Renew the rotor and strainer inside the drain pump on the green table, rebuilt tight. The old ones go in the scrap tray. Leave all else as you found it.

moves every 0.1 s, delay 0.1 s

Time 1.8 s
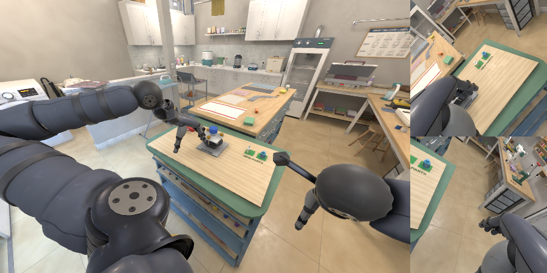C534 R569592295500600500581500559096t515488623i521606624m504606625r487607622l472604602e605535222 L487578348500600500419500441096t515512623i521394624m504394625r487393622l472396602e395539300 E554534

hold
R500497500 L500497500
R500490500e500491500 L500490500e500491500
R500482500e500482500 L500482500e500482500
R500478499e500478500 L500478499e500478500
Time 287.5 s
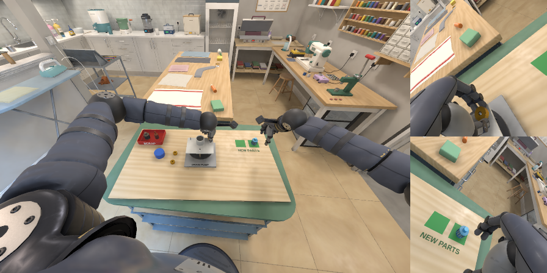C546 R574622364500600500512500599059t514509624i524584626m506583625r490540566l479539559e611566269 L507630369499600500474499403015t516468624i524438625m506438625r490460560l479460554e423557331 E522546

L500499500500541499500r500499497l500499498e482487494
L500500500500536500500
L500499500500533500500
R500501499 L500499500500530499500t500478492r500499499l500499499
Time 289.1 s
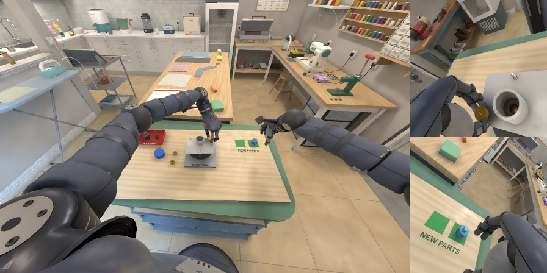C546 R574622363500600500512500599059t514509624i524584626m506583625r490540566l479539559e611566269 L507630370501600500448500585015t515468624i524438625m507437625r490457556l478459551e448569334 E522546

R500499500 L500499499500513501500i498510497
Lt500480493m500510496
hold
R501500499
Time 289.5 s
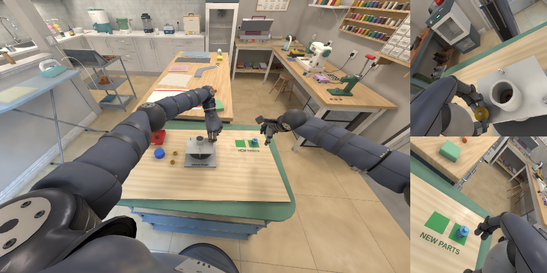C546 R574622364500600500512500599059t514509624i524584626m506583625r490540566l479539559e611566269 L507630370501600500471500596015t515468624i524438625m506438625r490457556l478459551e457569334 E522546

Lt500482494i498508498m499509497
R500500499 L500499499500500501500t500487496i499506498m500507498
L500498499500497501500t500495499i500502499m500502499
L501498499500491500500t500501500i500499500m500499500
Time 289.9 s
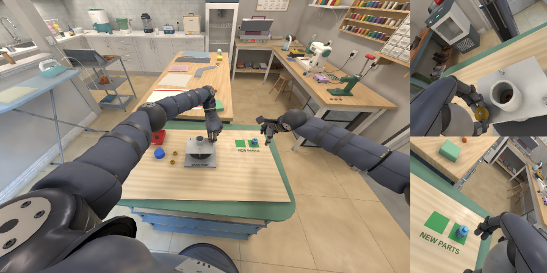C546 R574622363500600500512500599059t514509624i524584626m506583625r490540566l479539559e611566269 L507630370500600500471500596016t515468624i524438625m506438625r490457556l478459551e457569334 E522546

L500497499500474500500t500502500i500498500m500498500e466497502
L500495500500458500500t500502500i500497500m500497500
L499495499500450500500t500503500i500496500m500495500
L499496499500448499500e440496491
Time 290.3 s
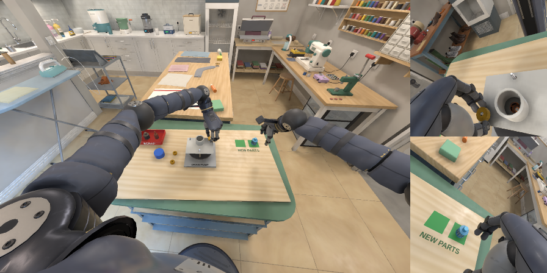C546 R574622363500600500512500599059t514509624i524584626m506583625r490540566l479539559e611566269 L507629370499600500438499579021t514472624i524436625m506436625r490457556l478459551e444568334 E522546

R499500500 L500495500500449499500
L501494500500451499500r500501504l500500502
L501496500500457499500i500499500l500501503e467482490
L500498500500462499500r500502507l501502506e479479494
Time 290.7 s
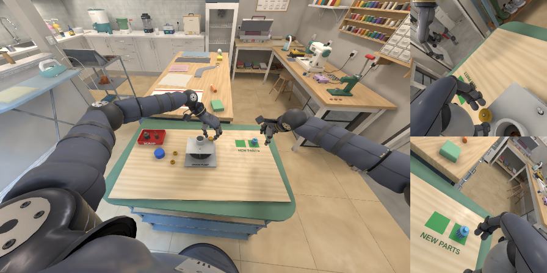C546 R574622364500600500512500599059t514509624i524584626m506583625r490540566l479539559e611566269 L508627370499600500400499506027t514474624i524432625m506432625r490458558l478459552e420563330 E522546

L500499500500465500500t501501500
L500500500500467500500r500499503l500500503
L500500500500468500500r500500502l500500502e494498497
L500500500500468500500r500500502
